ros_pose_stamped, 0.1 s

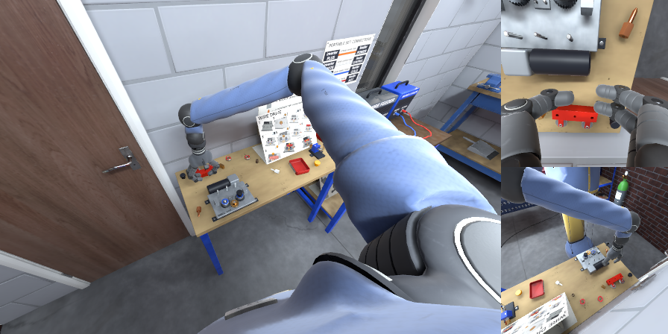R 794 -101 97, 3 2 -100, -2 100 2, 32, tips 0 -28 159, 15 27 160, -15 27 160. Base. Camera 131 -41 814, 62 -31 -72, -44 -90 0
pose: {position: {x: 0.7940, y: -0.1013, z: 0.0971}, orientation: {x: -0.008, y: 1.000, z: 0.010, w: 0.016}}
gripper: {position: 0.0322}
thumb: {thumb_x: 0.0000, thumb_y: -0.0279, thumb_z: 0.1589}
index: {index_x: 0.0152, index_y: 0.0268, index_z: 0.1599}
middle: {middle_x: -0.0152, middle_y: 0.0267, middle_z: 0.1605}
base: {forward: 0.0000, left: 0.0000, turn_left: 0.000}

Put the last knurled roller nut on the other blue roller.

pose: {position: {x: 0.8383, y: -0.0672, z: 0.0905}, orientation: {x: -0.096, y: 0.995, z: 0.014, w: 0.030}}
gripper: {position: 0.0324}
thumb: {thumb_x: 0.0000, thumb_y: -0.0271, thumb_z: 0.1583}
index: {index_x: 0.0152, index_y: 0.0273, index_z: 0.1598}
middle: {middle_x: -0.0152, middle_y: 0.0275, middle_z: 0.1603}
